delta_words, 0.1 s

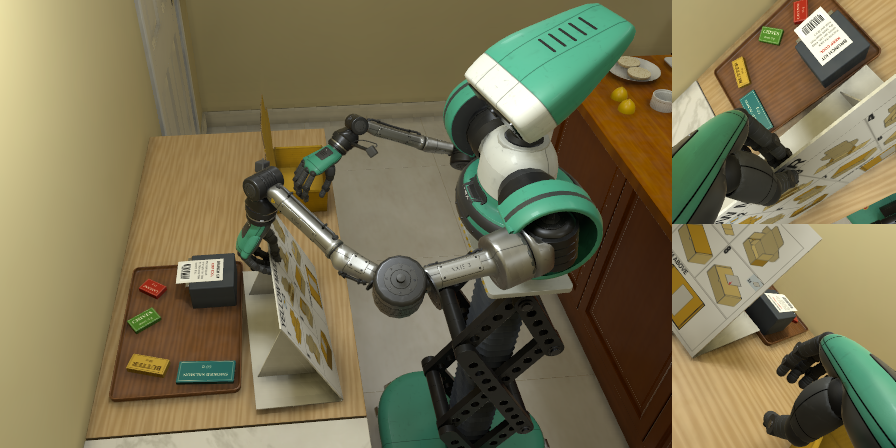R -55 1104 1366, -21 97 -15, -78 -26 -56, 42, tips 15 19 124, 21 75 126, 4 75 126, -13 75 122, -27 77 110. L -133 990 1002, 49 87 5, 87 -49 8, 0, tips 16 -38 124, 21 -51 126, 6 -50 125, -12 -49 122, -28 -50 110. Base. Camera 2126, 0 66 75, 100 0 0

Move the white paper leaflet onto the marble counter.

R right 0 close 1t500499500i500499500m500500500r500500500l500500500 L right 11 up 5 near 9 cw 2 tipright 2t503471486i498517492m499508496r501503498l500500500
